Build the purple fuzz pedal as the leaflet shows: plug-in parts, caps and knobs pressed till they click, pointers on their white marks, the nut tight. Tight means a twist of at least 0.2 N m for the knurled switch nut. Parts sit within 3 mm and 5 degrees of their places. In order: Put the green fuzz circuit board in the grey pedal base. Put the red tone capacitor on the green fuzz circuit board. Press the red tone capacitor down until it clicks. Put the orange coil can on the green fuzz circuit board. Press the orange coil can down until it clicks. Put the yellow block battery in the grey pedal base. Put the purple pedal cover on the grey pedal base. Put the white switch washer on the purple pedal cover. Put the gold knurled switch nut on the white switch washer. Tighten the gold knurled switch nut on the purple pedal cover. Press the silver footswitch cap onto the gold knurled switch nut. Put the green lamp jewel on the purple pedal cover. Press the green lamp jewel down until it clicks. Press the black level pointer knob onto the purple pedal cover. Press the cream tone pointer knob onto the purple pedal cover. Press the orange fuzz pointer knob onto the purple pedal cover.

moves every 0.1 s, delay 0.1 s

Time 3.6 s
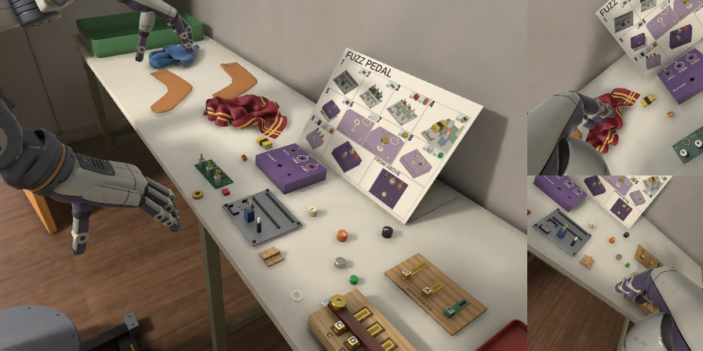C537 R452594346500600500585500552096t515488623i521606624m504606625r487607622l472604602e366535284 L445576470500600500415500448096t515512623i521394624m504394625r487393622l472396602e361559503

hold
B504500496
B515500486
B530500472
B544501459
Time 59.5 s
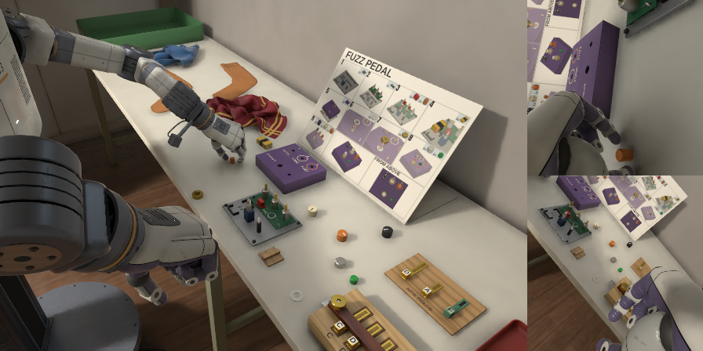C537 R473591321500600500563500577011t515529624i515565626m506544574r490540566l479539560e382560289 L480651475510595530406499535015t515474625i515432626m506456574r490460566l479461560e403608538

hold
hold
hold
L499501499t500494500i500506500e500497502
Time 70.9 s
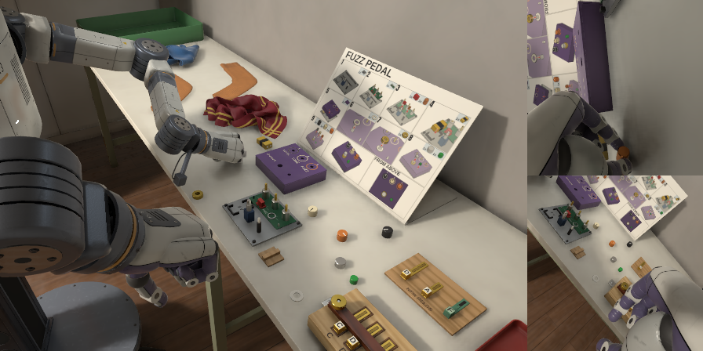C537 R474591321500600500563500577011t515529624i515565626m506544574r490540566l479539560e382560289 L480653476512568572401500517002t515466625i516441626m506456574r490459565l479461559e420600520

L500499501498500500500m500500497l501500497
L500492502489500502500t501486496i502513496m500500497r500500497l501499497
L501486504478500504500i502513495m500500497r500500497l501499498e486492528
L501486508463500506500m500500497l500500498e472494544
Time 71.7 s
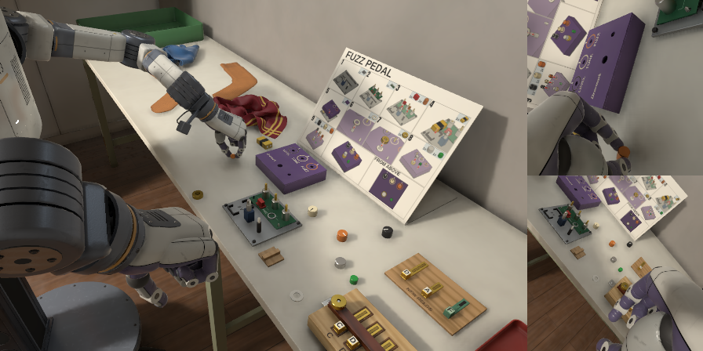C537 R473591321500600500563500577011t515529624i515565626m506544574r490540566l479539560e382560289 L480649477500600505402499517001t515465625i516442626m507456567r490459559l479460553e400600545

L503503510450499507500m500500497e462519517
L503508508462499505500r500499499l500499499e473526504
L502513506474499503500e482525497
L500511502487500502500e491516496
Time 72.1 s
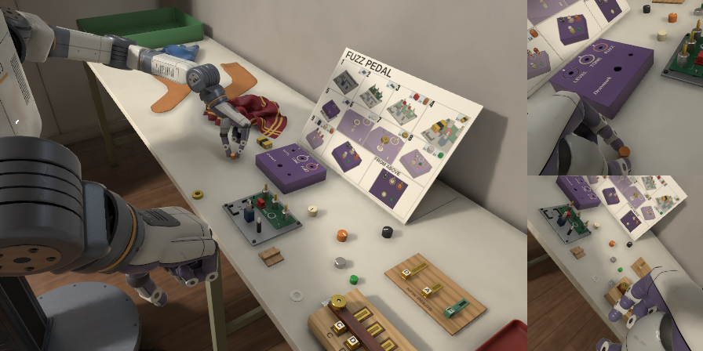C537 R474591321500600500563500577011t515529624i515565626m506544574r490540566l479539560e382560289 L481650479491584447401500517001t515465625i516442626m507456564r490458557l478459551e388608548

L500505501495500501500t501491497i502509497m500499499r499499499
L500501500t501494498i501506498m500499500r499499500
Lm500500501r500500501l500500501
R500500500 Lm500501502l501501502
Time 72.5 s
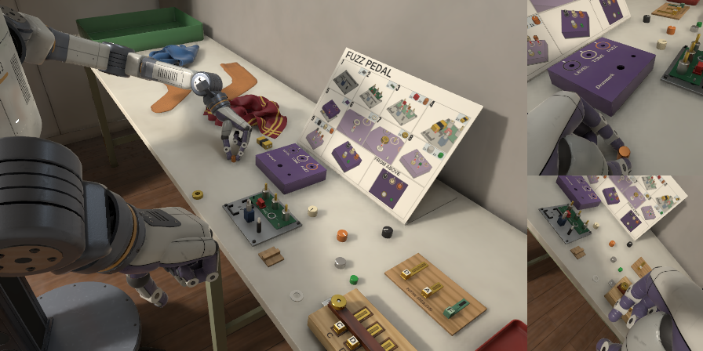C537 R474591321500600500563500577011t515529624i515565626m506544574r490540566l479539560e382560289 L481652479490580441401500517002t515465625i516442626m507455563r490457556l478458551e387610548

Lt500496499i500504499m500500501l500500501
L500500500t500499500i500501500m500499499r500500499l500500499
Lt500502500i500498500
Lt500504500i500496500m500500499
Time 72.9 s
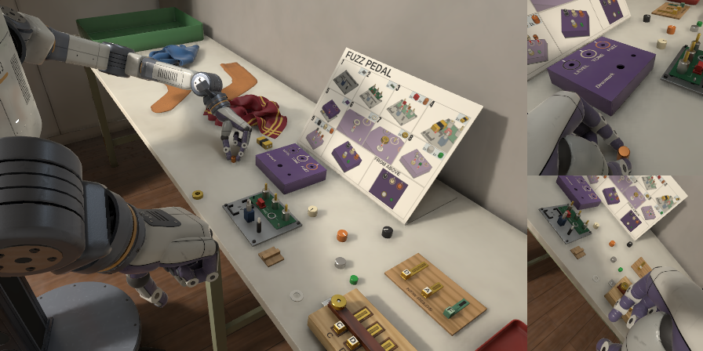C537 R474591321500600500563500577011t515529624i515565626m506544574r490540566l479539560e382560289 L481652479490580441401500517004t515466625i516441626m507455564r490458557l478459552e387610548

L500500500t500509499i500491499m500501501r500500501l500500501
Lm500502504r500501502
Lt500504500i499495500m500503505r500502506l501502505
Lm499501507r500501504l501501503
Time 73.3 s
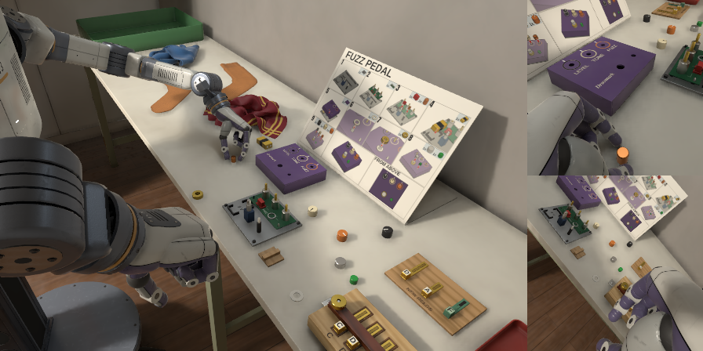C537 R474591321500600500563500577011t515529624i515565626m506544574r490540566l479539560e382560289 L481652479490580441401500517015t515474624i516432625m507456566r490459558l478459552e387610548

L500499499505501499500m499500506l501502504
L500498497514504497500i500501500m500498504r500500502l501501503
L500497495524507495500m500500502
L499497493532509492500m500499502r500500502l500500502
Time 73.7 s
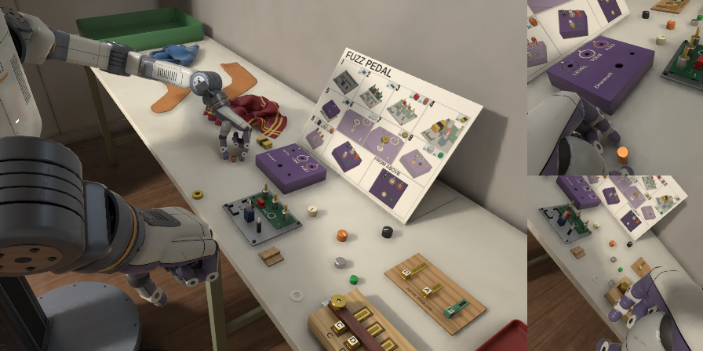C537 R474591321500600500563500577011t515529624i515565626m506544574r490540566l479539560e382560289 L480652479490587452402500520015t515474625i515431626m506457573r490459563l479461557e391607548

L499497492534509491500r500500502
L499497493532509491500r500500502l500500501
L499498495527507492500r500500502l500500501
L499499496521506493500
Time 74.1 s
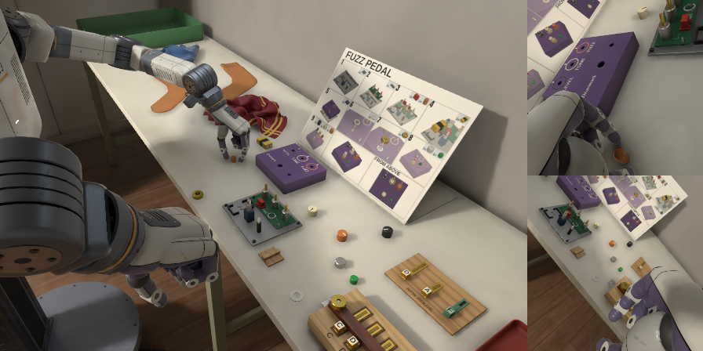C537 R474591321500600500563500577011t515529624i515565626m506544574r490540566l479539560e382560289 L480651478498600495405500532015t515474625i515432626m506456574r490460565l479461559e398603544

L499500497514504495500
hold
L500500500502501499500
hold
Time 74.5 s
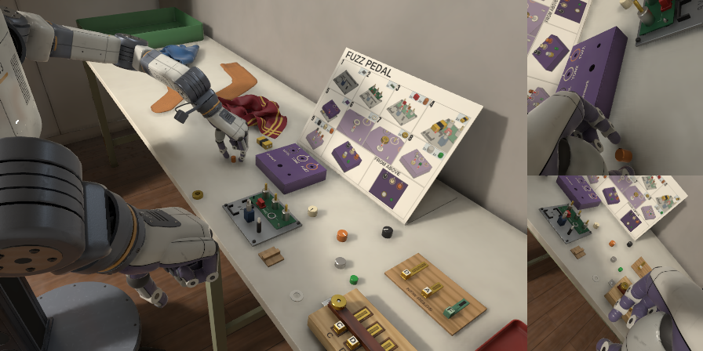C537 R474591321500600500563500577011t515529624i515565626m506544574r490540566l479539560e382560289 L480651477504599512407500536015t515474625i515432626m506456574r490459566l478461560e400602543

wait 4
L500499500
hold
hold
hold
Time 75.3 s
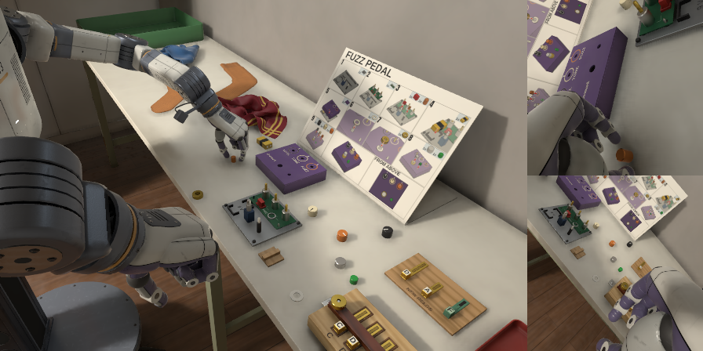C537 R474591321500600500563500577011t515529624i515565626m506544574r490540566l479539560e382560289 L480651477504599512407500537015t515474625i515432626m506456574r490459566l478461560e400602543

L499500500t500494500i500507500
L499500499
L499501499t500495500i501507500
Lt500495500i501507500
Lt500495500i501507500
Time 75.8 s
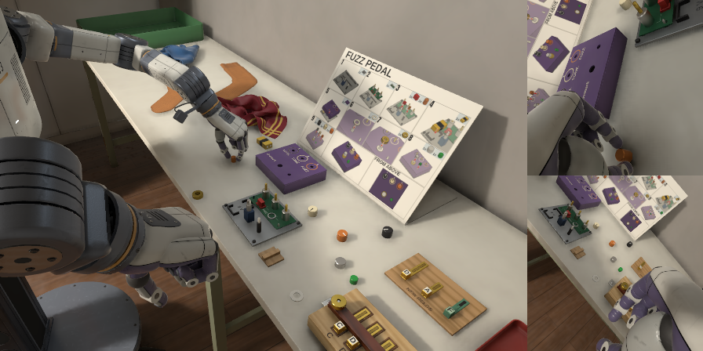C537 R474591321500600500563500577011t515529624i515565626m506544574r490540566l479539560e382560289 L480651477504599512407500537006t515468625i516439626m506456574r490459566l478461560e400602543

Lt500495500i501507500
Lt501496499i501506498
Lt501491497i502510496m500500497r500500498l500499498
Lt501487495i502513494r500500497l501500497
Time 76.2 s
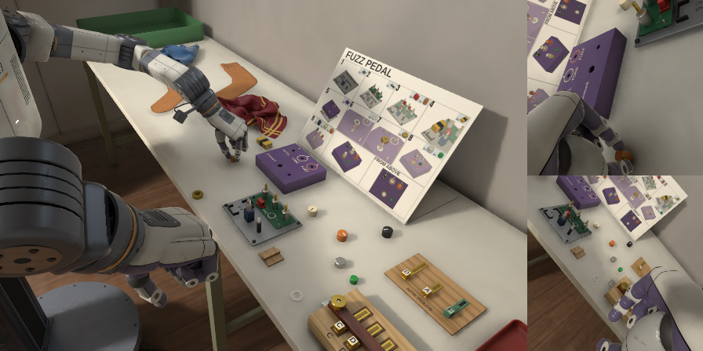C537 R473591321500600500563500577011t515529624i515565626m506544574r490540566l479539560e382560289 L480651477505599512407500537003t515467625i516443627m506456574r490459566l478461559e400602543

L500498500m500500497l501499497
L501487499t502485495i502514495m500500497r500500497l501499497
L503475494499502500500t502486496m500500497r500500497
L509467479499506500500m500500497l500500498e518484492
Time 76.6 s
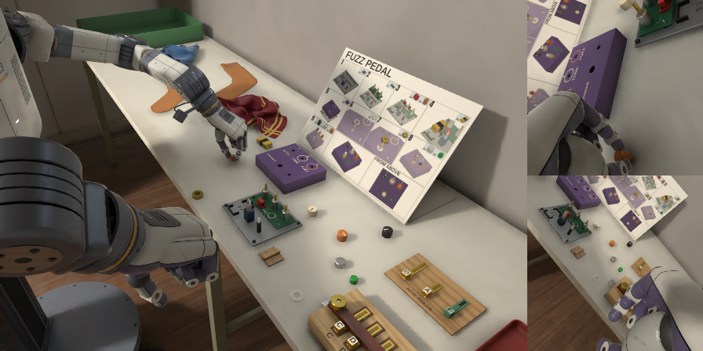C537 R474591321500600500563500577011t515529624i515565626m506544574r490540566l479539560e382560289 L480648477505599512407500537002t515466624i516443626m506456570r490459562l479460556e401600543

L515469462500511500500m500500497r500500497l500500498e530484479
L522477447501516500500e537488467
L524486440500518500500m500500497r500499497l500499498e537493459
L525492437500519500500e536494454
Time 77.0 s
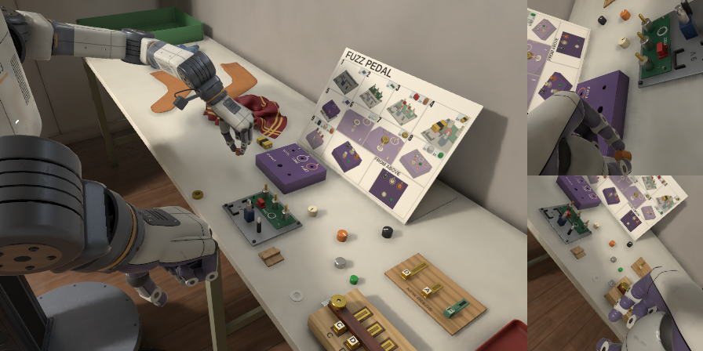C537 R473591321500600500563500577011t515529624i515565626m506544574r490540566l479539560e382560289 L487637460506599511415500552002t515466624i517443626m506456567r490459559l479460553e415595531

L525494438500518500500m500500497r499499498l500499498e532494451
L526496437500519500500e530493446
L526499438499519500500
L524507442499517499500m500499499r500499499
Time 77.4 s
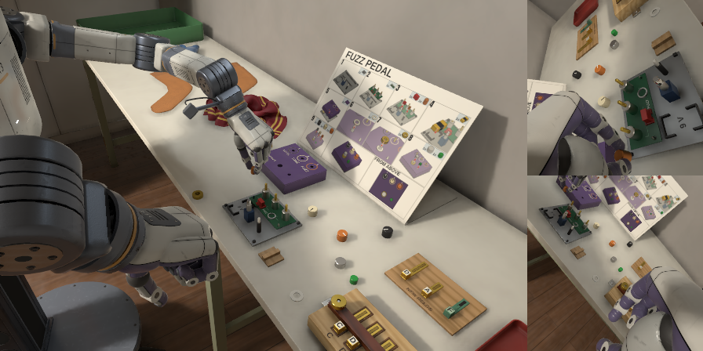C537 R474591321500600500563500577011t515529624i515565626m506544574r490540566l479539560e382560289 L497635435508599509432499573002t515466624i517443626m506456563r490458557l478459551e427593509

L521516449499515499500e514499446
L514525467500510499500e507499463
L507526485500505499500e503500481
L502519497e500502495
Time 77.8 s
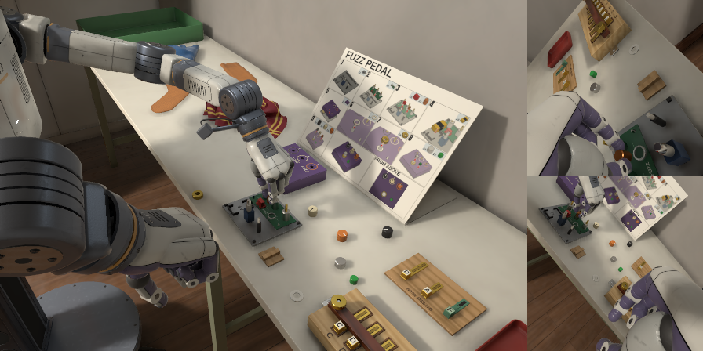C537 R474591321500600500563500577011t515529624i515565626m506544574r490540566l479539560e382560289 L505642417510599507446499584002t515466624i517443626m506455563r490458556l478459551e431592493

Le500501500
hold
hold
hold
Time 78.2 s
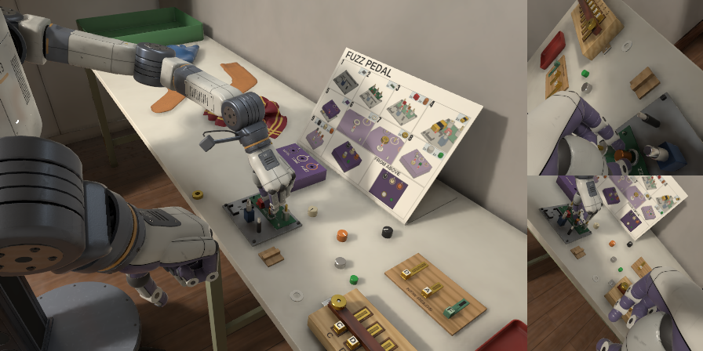C537 R474591321500600500563500577011t515529624i515565626m506544574r490540566l479539560e382560289 L505645417510599507446500584002t515466624i517443626m506455563r490458556l478459551e431592493

L501501500
L501501500500500501500
L501502499t503486496r500499500
L500503499
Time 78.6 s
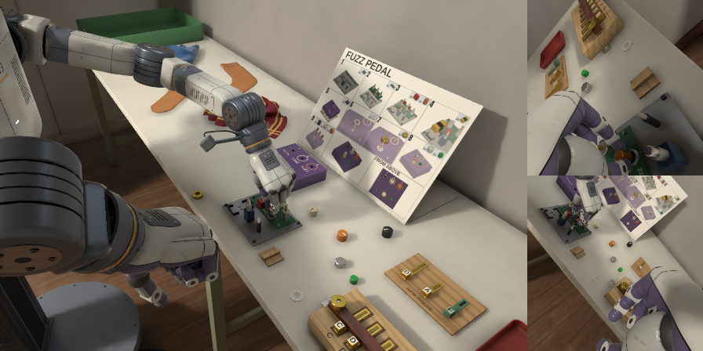C537 R474591321500600500563500577011t515529624i515565626m506544574r490540566l479539560e382560289 L505645416509599507446500584002t515466624i517443626m506455563r490458556l478459551e431593492

L500505499
L500505500
L500505500
L500504500
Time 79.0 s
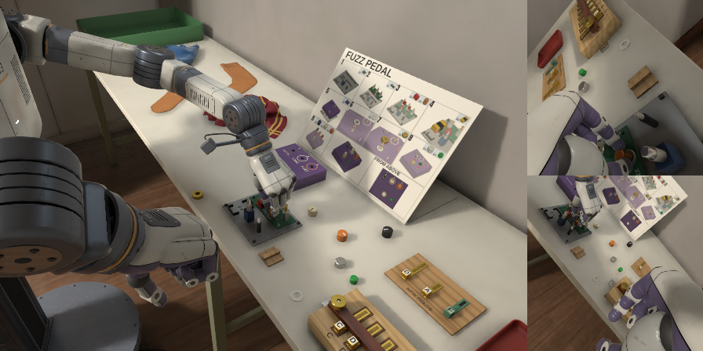C537 R474591321500600500563500577011t515529624i515565626m506544574r490540566l479539560e382560289 L505647416509599507446499584002t516466625i517443626m506455563r490457556l478459551e431594491

L500503500
hold
hold
L500500500
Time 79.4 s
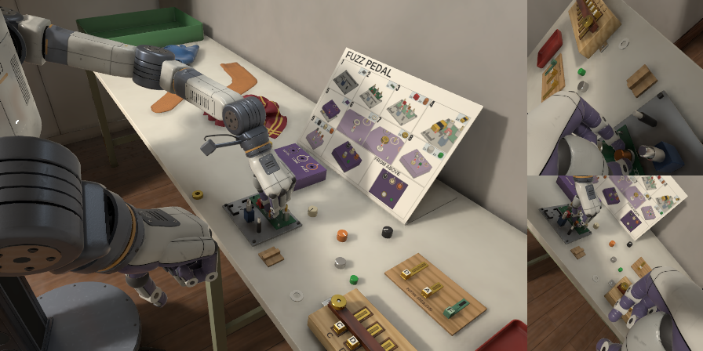C537 R473591321500600500563500577011t515529624i515565626m506544574r490540566l479539560e382560289 L505648416510599507446500584002t516466625i517443626m506455563r490457556l478459551e431594491

hold
hold
hold
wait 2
Lt502490497i501510497
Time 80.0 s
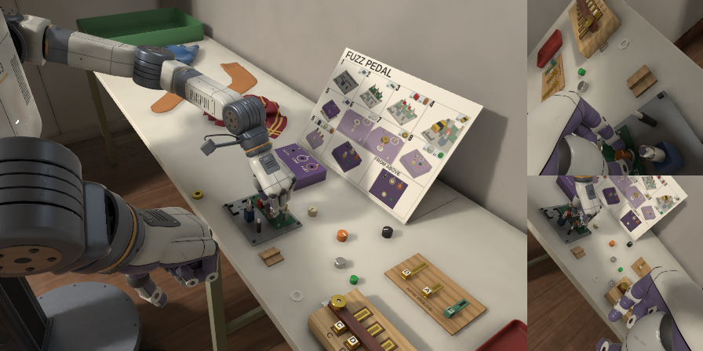C537 R473591321500600500563500577011t515529624i515565626m506544574r490540566l479539560e382560289 L505647416509599507446499584002t516466625i517443626m506455563r490457556l478459551e431594491

Lt500497499i500503499
Lt500501500i500499500e502495500
Lt500503500i500497500
Lt500505500i499494500m500500501
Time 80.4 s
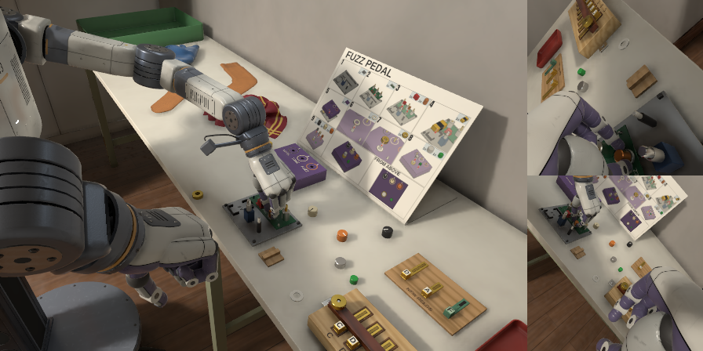C537 R473591321500600500563500577011t515529624i515565626m506544574r490540566l479539560e382560289 L505647416509599507446499584005t515468625i516441626m506455563r490457556l478459551e431592492

Lt500506500i499493499m500499503r500500503l501502503
Lt500502500i499496499m500501506r500500504l500502505
Lm500502508r500501504
Lt500498500r500503504
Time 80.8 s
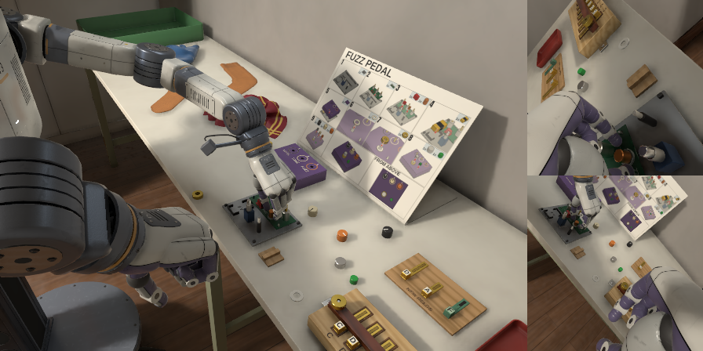C537 R474591321500600500563500577011t515529624i515565626m506544574r490540566l479539560e382560289 L505648416509599507446499584012t515472625i515435625m506456569r490457560l478461555e431592492

Lm500500502r500503504l500500502
L500499500m500500502
L500493500m500500502r500500502l501500502e502491502
L501488500500500501500r500500502e503489500
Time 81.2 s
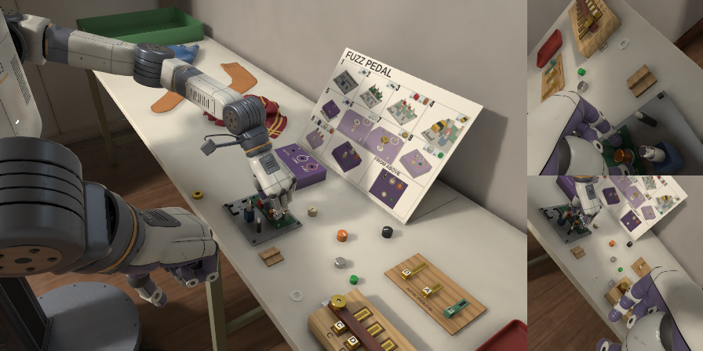C537 R474591321500600500563500577011t515529624i515565626m506544574r490540566l479539560e382560289 L505647416509599507446499584010t515471625i515435625m507457572r490460564l478461557e432591492

L504489497498500503500m500500502l501500502
L507494494496500505500
L509498492495500506500
L509501493496500506500
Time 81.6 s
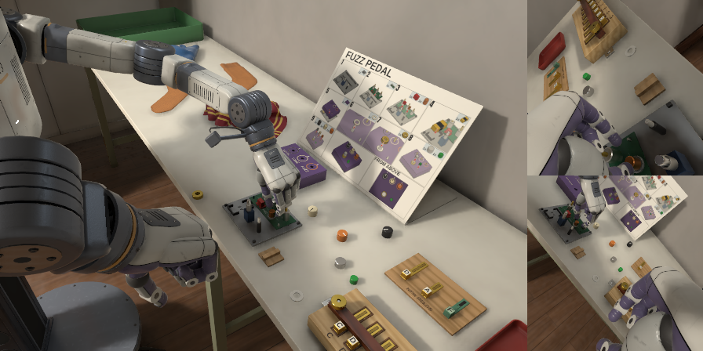C537 R474591321500600500563500577011t515529624i515565626m506544574r490540566l479539560e382560289 L507643414503600502447500584010t515471625i515435625m507457574r490460566l479461559e432590487

L505502495
L502500498499500501500
hold
hold
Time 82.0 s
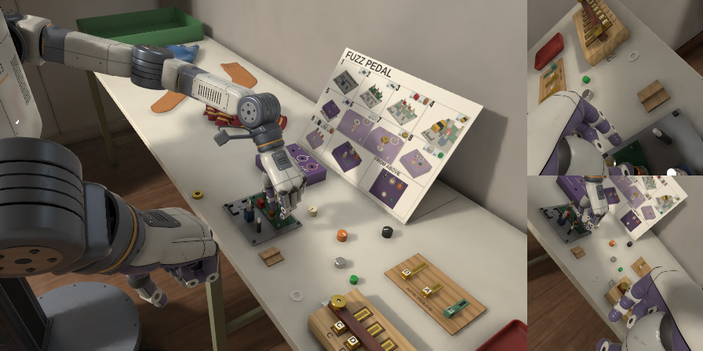C537 R474591321500600500563500577011t515529624i515565626m506544574r490540566l479539560e382561289 L508644413500600500447500585010t515471625i515435625m507457574r490460566l479461559e432590483

hold
L500502500
L500504500
L500506500
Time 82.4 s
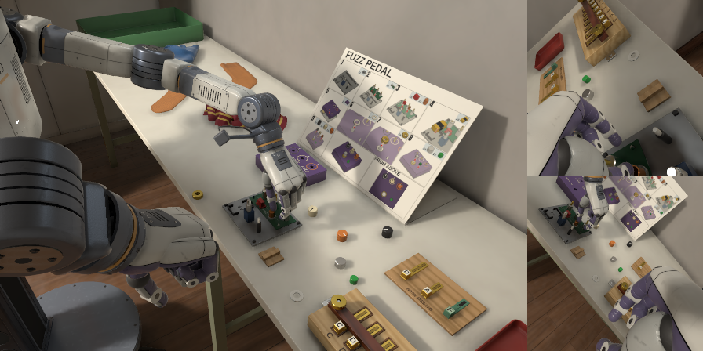C537 R474591321500600500563500577011t515529624i515565626m506544574r490540566l479539560e382561289 L509644413500600500447500585010t515471625i515435625m507457574r490460566l479461559e432591483

L500506500
L500509500
L500511500
L501513501
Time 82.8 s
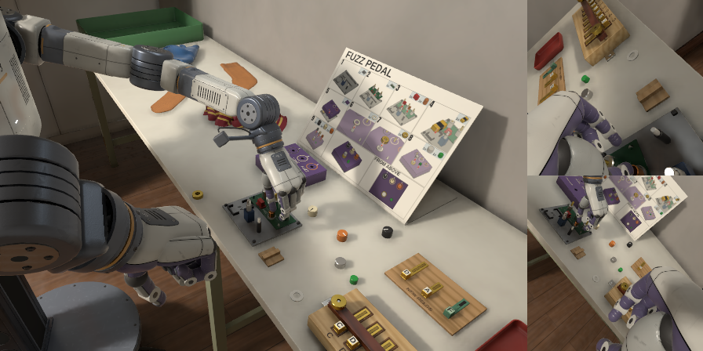C537 R473591321500600500563500577011t515529624i515565626m506544574r490540566l479539560e382560289 L508645413500600500447500585010t515471624i515435625m507457574r490460566l479461559e432591482

L501514501
L501515501
L502502500
hold
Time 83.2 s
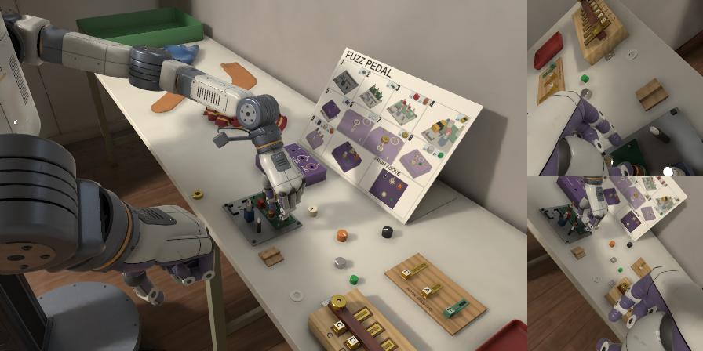C537 R473590321501600500563500577011t515529624i515565626m506544574r490540566l479539560e382560289 L508645413500600501447499585009t515470624i515435625m507457574r490460566l479461559e432591482

hold
hold
hold
hold
